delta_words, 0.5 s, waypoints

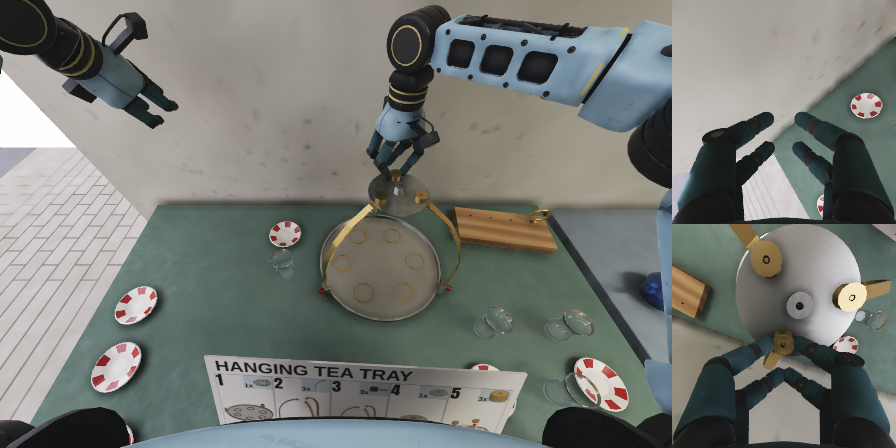R 114 337 409, 0 100 0, -92 0 -39, 17, tips 18 -17 130, 19 16 130, -19 5 126, -19 -5 126. L -326 226 449, 0 77 64, 71 45 -54, 21, tips 19 18 131, 19 -18 131, -19 -18 131, -19 18 131. Base. Head 0 52. Camera 635, 0 79 61, 100 0 0

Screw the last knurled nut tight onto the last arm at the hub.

R right 22 up 1 near 5 cw 72 close 15t500517493i500472486m500485492r500515492 L right 0 open 1t500500500i500499500m500499500r500500500 B500500500
